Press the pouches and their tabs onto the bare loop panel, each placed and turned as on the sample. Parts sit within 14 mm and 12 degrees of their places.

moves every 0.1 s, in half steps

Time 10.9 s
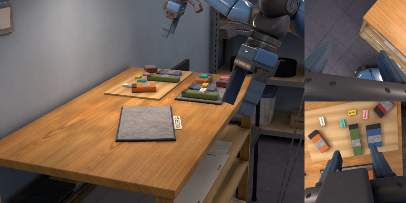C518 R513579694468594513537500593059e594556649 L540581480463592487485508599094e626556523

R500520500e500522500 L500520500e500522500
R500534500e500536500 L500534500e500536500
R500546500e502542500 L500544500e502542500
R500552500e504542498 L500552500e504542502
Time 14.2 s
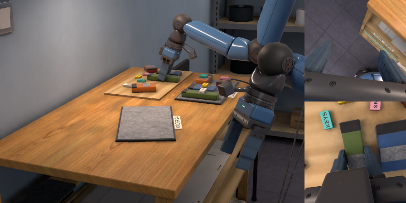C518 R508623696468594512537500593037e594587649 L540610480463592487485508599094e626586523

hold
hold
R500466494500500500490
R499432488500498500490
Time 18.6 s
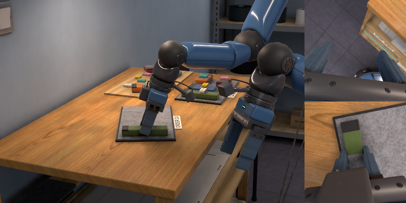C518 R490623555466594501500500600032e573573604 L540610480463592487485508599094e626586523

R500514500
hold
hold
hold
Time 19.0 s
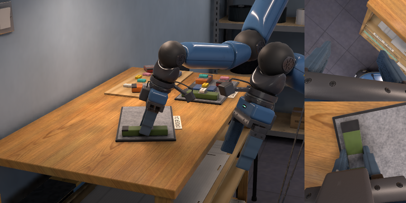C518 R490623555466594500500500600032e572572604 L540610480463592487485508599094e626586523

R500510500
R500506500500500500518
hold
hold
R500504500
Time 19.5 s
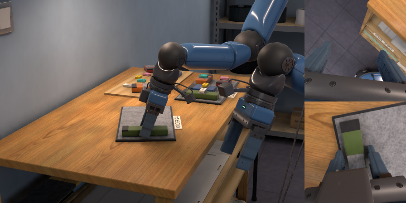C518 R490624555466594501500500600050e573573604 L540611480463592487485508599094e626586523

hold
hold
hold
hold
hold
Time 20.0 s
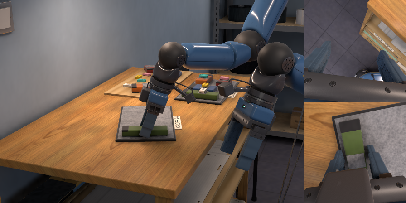C518 R490624555466594500500500600050e573573604 L540610480463592487485508599094e626586523

R500466504
R501430512
R502414526498498500500
R503416544496496500505
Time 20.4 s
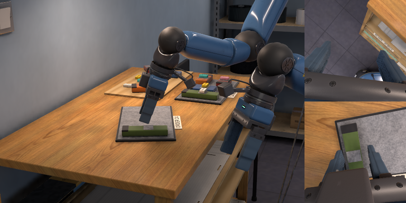C518 R490614557466594500500500600050e573573606 L540611480463592487485508599094e626586523

R503440572494494500500
R506472595496494498509
R507492607498496498500
R507500611498496498514
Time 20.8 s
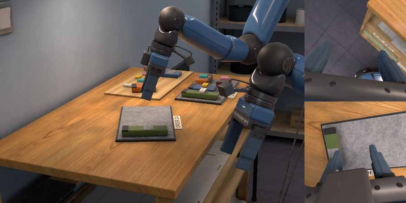C518 R492603577466594495496504600059e576578616 L540610480463592487485508599094e626586523

R507502611500496498500
R507500609504496498505
R507500609506496498500
R507500611506498498506
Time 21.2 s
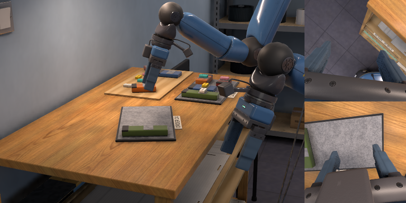C518 R493603601468594495492503600069e580582626 L540610480463592487485508599094e626586523

R507500611506498498500
R507500609504496498505
R507500609
R507500609502498500505
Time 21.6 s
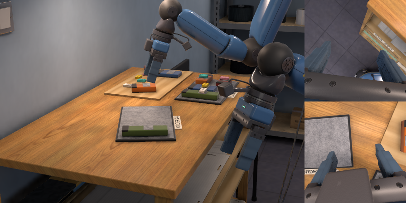C518 R495603625469595496490500599080e583584634 L540610480463592487485508599094e626586523

R505500609504496500500
R505500611506496500503
R507500611506498500500
R507500611508498501503
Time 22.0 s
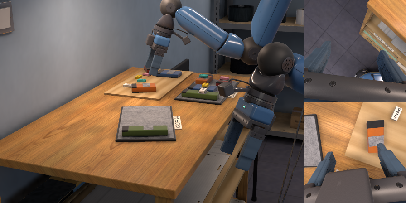C518 R496603650469595498487497599088e585585641 L540610480463592487485508599094e626586523

R505500611510498501500
R505498611510498501500
R507498611508498501500
R507500611508498501500
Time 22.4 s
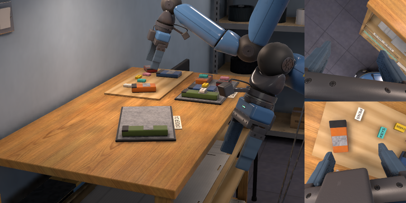C518 R497603675468595503485491598091e583583648 L540610480463592487485508599094e626586523

R507500609506496500500
R505498609502496502500
R505498609498496502500
R507500607496496502500
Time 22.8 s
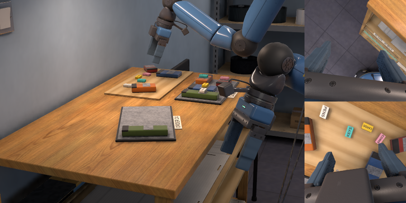C518 R499603699467594503482490598091e580580658 L540610480463592487485508599094e626586523

R507500605492494503500
R505502605490494501500
R506512603490496499500
R508520599492496499500
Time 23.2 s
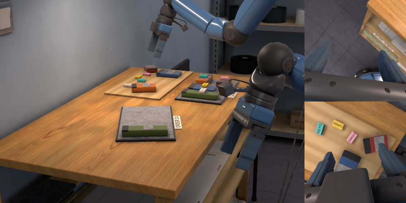C518 R500604722466594495477497597091e575573673 L540610480463592487485508599094e626586523

R507524581496496500500
R504522558498496500500
R502514530
hold
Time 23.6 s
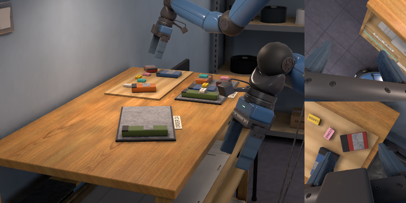C518 R501609736467594491475500597091e573566682 L540610480463592487485508599094e626586523

hold
hold
hold
hold
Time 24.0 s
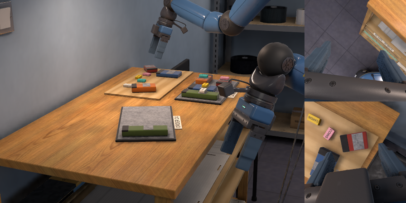C518 R501609735467594491475500597091e574567682 L540610480463592487485508599094e626586523

R492524497500502500500
R482546495
R482550495500502498500
R484542495
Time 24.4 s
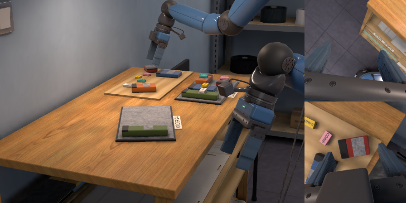C518 R499615735467594492476500597091e572566682 L540610480463592487485508599094e626586523

R486536495500502500500
R490528497
R496514500
hold
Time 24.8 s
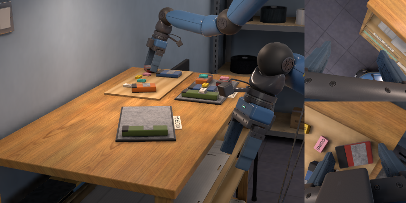C518 R496623734467594492477500597091e571565681 L540610480463592487485508599094e626586523

hold
R500498500500500500466
hold
R500500500
hold
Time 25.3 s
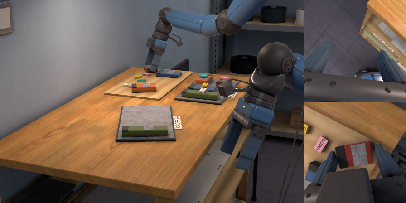C518 R496623734467594492477500597079e571565681 L540610480463592487485508599094e626586523

hold
hold
hold
hold
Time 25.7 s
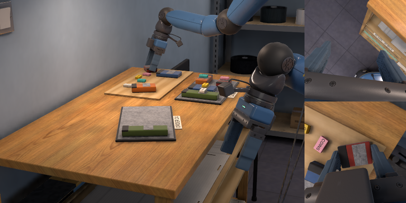C518 R496623734467594492477500597063e571565681 L540610480463592487485508599094e626586523

R500468496500500500490
R501436488502502500490
R502416476506504502490
R502416462510506503500
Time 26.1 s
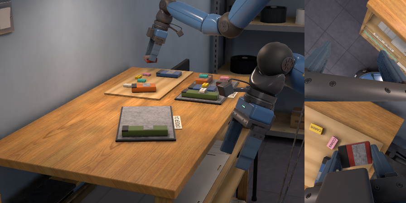C518 R496609731466594496479497598062e572568679 L540610480463592487485508599094e626586523

R502440436514508501500
R504470412514508499500
R504490402512508497500
R504498398510506497500
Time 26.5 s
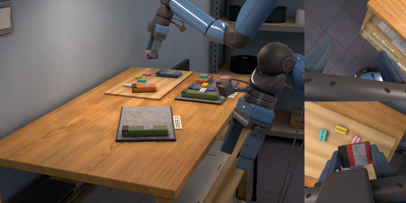C518 R497602714467594507485487598062e576576666 L540610480463592487485508599094e626586523

R503502396504504496500
R505502396498504496500
R505500396494504498500
R505500394492504499500
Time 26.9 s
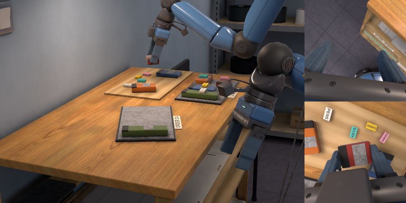C518 R498603688469595508488487599062e580581654 L540610480463592487485508599094e626586523

R503500394490504499500
R503500394490502499500
R505500394490502499500
R505500396490504501500
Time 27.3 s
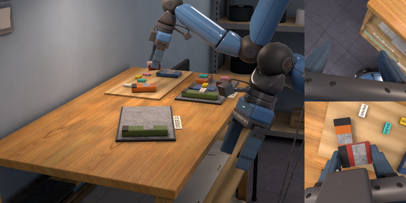C518 R499603665469595503491494599062e584584646 L540610480463592487485508599094e626586523

R505500396492504499500
R503500394492502499500
R505500394492502499500
R505500396494504500500
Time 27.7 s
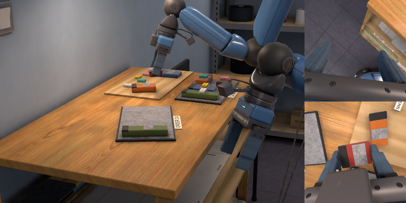C518 R500603641470595499494499600062e587585639 L540610480463592487485508599094e626586523

R502500398498504502500
R502500398498504504500
R503504396498504504500
R502510398498504502500
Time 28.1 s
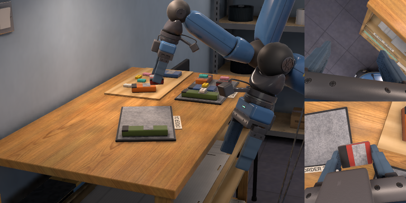C518 R500603621468595499497500600062e588586633 L540610480463592487485508599094e626586523

R502524404500504502500
R503538414500504502500
R504542432500504502500
R503538454
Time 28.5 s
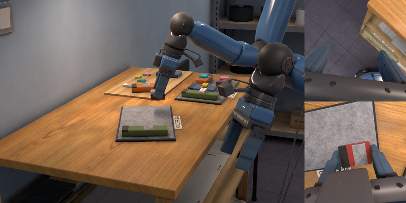C518 R501612601466594501501499600062e590586628 L540611480463592487485508599094e626586523

R502522476498502502500
R500506494
R500500500500500500500
hold
R500500500500500500504
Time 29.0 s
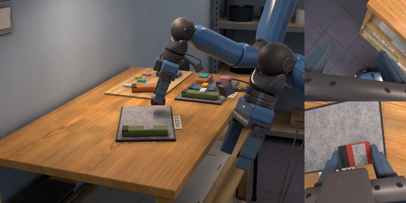C518 R501614599466594501501500600062e590586627 L540610480463592487485508599094e626586523

R500514500
R502528502
R502530502500498500500
R500524500
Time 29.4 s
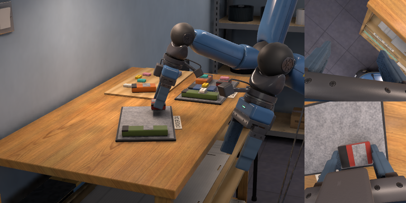C518 R501618600466594501501500600062e592586628 L540611480463592487485508599094e626586523

R500518500
R502518500
R500518500
R500518500
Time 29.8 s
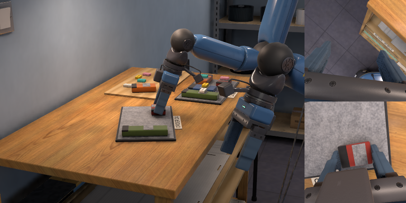C518 R501623599466594500500500600063e593587629 L540610480463592487485508599094e626586523

hold
R502510500
hold
hold
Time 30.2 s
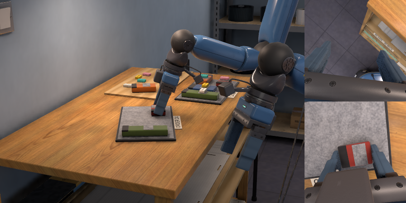C518 R501623599466594500501500600063e593587629 L540610480463592487485508599094e626586523

R502506500
R500502500500500498519
hold
hold
hold
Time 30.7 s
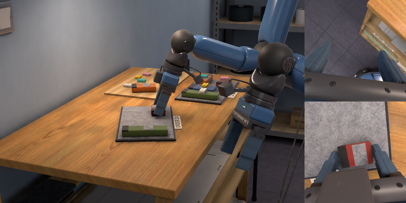C518 R501623599466594500500500600078e593587629 L540610480463592487485508599094e626586523

R500500500500500500500
hold
hold
hold
R500466506
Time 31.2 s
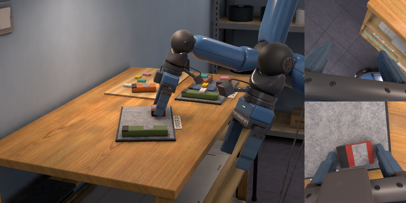C518 R501622600466594500500500600082e593587629 L540610480463592487485508599094e626586523

R499434514500500500497
R498420532498498496500
R494424556496498494500
R491450582498498496500
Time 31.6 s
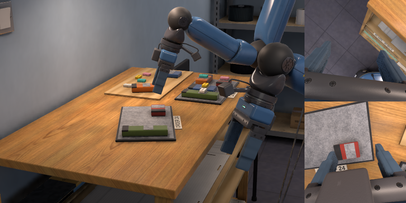C518 R500607607468595498499501600080e588585629 L540610480463592487485508599094e626586523

R488482599502498496490
R487496607
R487498609502498500500
R487500607
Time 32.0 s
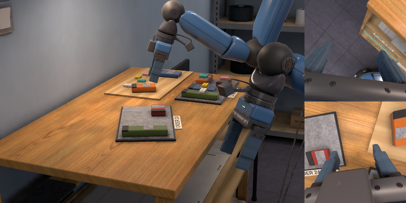C518 R497605633469595498497501600070e586585635 L540610480463592487485508599094e626586523

R487502607
R487506605502500500500
R488512601502498500500
R489514585
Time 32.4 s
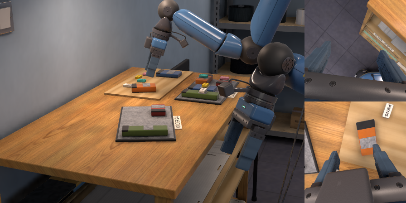C518 R494607655469595499496500600070e584584642 L540610480463592487485508599094e626586523

R492514562
R498508534
R499502510
hold
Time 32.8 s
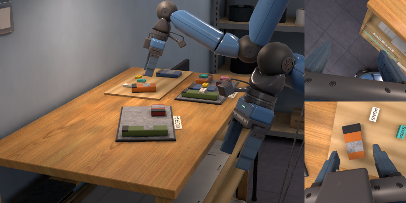C518 R494609662469595499496500600070e583584645 L540610480463592487485508599094e626586523

hold
hold
hold
R494524500
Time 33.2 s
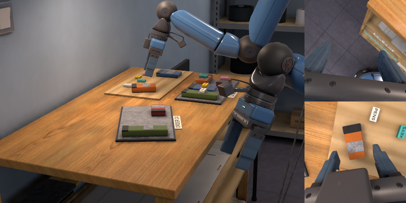C518 R493609662469595499497500600070e583584645 L540610480463592487485508599094e626586523

R486546497
R484550497
R486544499
R488538499
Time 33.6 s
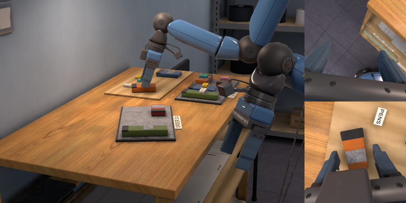C518 R490620661470595499497500600070e583584644 L540610480463592487485508599094e626586523

R490530499
R496516500
hold
R500498500500498500500
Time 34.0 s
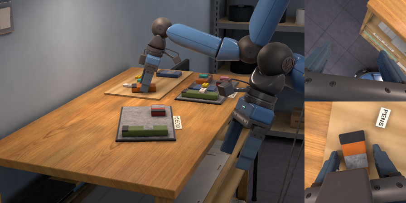C518 R489623661469595499496500600070e583584644 L540610480463592487485508599094e626586523

R500498500500498500463
hold
hold
hold
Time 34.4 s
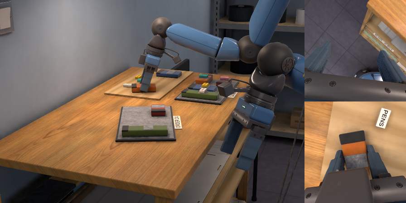C518 R489623661469595499496500600046e583584644 L540610480463592487485508599094e626586523

hold
hold
hold
hold
R500470496500504500490
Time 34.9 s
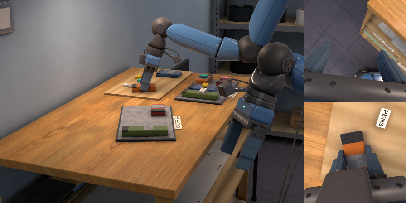C518 R489623661469595499496500600040e583584644 L540610480463592487485508599094e626586523

R499442492500508500500
R497438488500520500500
R497448484500530500500
R497458480500536500500
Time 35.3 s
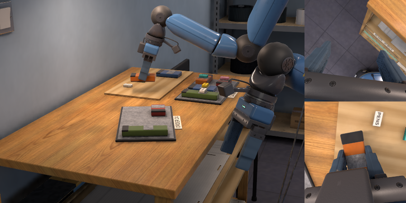C518 R489611658469595503510500599040e580583643 L540610480463592487485508599094e626586523

R496468474500536502500
R494478466500536502500
R493484457500538502500
R493492451498536502500
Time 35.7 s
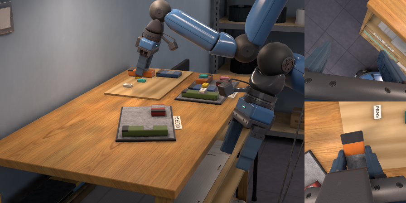C518 R487605651470595512538500592039e578582639 L540610480463592487485508599094e626586523

R491498447494536504500
R492500443492536503500
R492498443492534505500
R491498445492534505500
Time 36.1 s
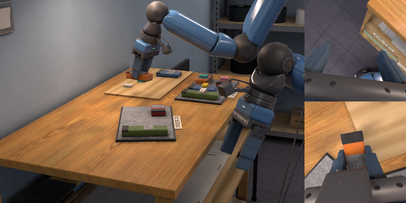C518 R485605639471595515561506579039e576581635 L540610480463592487485508599094e626586523

R491500445490534505500
R492500443490534505500
R492500443492536505500
R491500445494536504500
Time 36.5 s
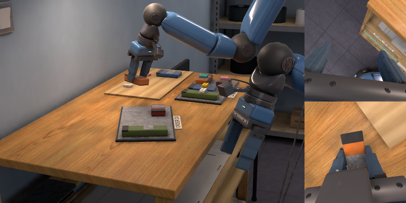C518 R483605626472594517580513559039e573579630 L540610480463592487485508599094e626586523

R493502447498536500500
R495506452502536496500
R497510454504536494500
R497512456505534490500
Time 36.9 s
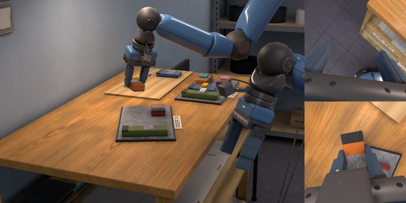C518 R482607615480595525593511535039e567575623 L540610480463592487485508599094e626586523

R499514458505534488500
R499518460503534488500
R498522462501532490500
R500520468501528492500
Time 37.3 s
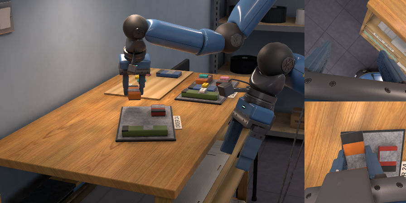C518 R482611606495595531600502510039e558567616 L540610480463592487485508599094e626586523

R500516474500522496500
R499508486
hold
hold
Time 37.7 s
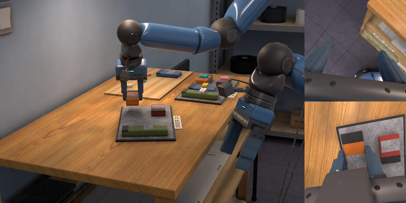C518 R481613603500595531600500500039e555564614 L540611480463592487485508599094e626586523

hold
R502500500
R502508500500502500500
R500524500
